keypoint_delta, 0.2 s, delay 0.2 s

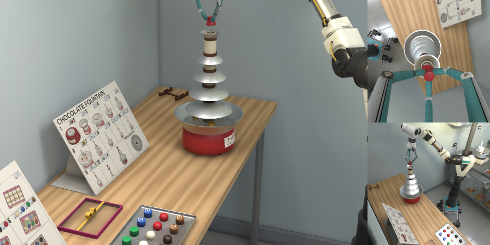R 103 547 2136, -4 99 13, -34 -13 93, 19, tips 0 -16 198, 14 8 199, -14 8 199. Base. Camera 1078, 0 42 91, 100 0 0

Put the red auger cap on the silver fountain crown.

R502509499489497517500500489t500517494i473486488m526486488 B500500500
